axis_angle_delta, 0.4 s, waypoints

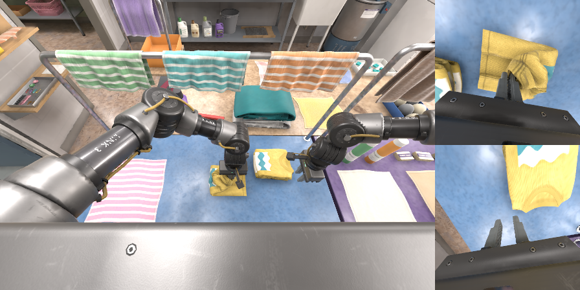R 371 -341 981, 0 -1 -100, 100 -1 0, 24. L 393 -65 917, 0 -2 -100, 1 100 -2, 3. Base. Head 0 58. Camera 119 -1 1626, 53 0 -85, 0 -100 0

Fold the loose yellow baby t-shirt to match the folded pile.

right position: 0.0 0.0 0.0
left position: 0.1 -0.1 -1.4; rotation: 0.99 -0.04 0.13 0.7; gripper: 0.2
base: 0.0 0.0 0.0
head: 0.1 0.0
